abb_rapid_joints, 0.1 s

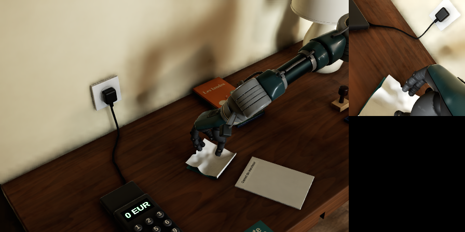R joints 104 43 -110 88 63 -67 73, 665 -222 949, -1 -4 -100, 94 -35 0, 36, tips 16 22 125, 21 72 126, 4 72 125, -9 32 100, -20 37 94. Torso joints 647. Camera 579 653 1758, 15 -77 -62, -99 -15 -6
MoveAbsJ [103.5,43.3,-110.5,88.2,63.0,-67.4,73.1], vmax, fine, tool0;
g_MoveTo 35.9;
Set_thumb [16.1,21.5,124.9];
Set_index [21.1,72.4,125.5];
Set_middle [3.8,72.4,125.0];
Set_ring [-9.4,32.1,100.0];
Set_little [-20.1,36.6,94.0];
Set_torso [647.2];

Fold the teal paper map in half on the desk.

MoveAbsJ [103.6,43.4,-110.5,88.3,63.1,-67.7,73.5], vmax, fine, tool0;
g_MoveTo 36.0;
Set_thumb [16.2,21.4,124.9];
Set_index [21.1,72.0,125.5];
Set_middle [3.5,72.5,124.9];
Set_ring [-9.3,31.9,95.3];
Set_little [-18.1,35.3,89.4];
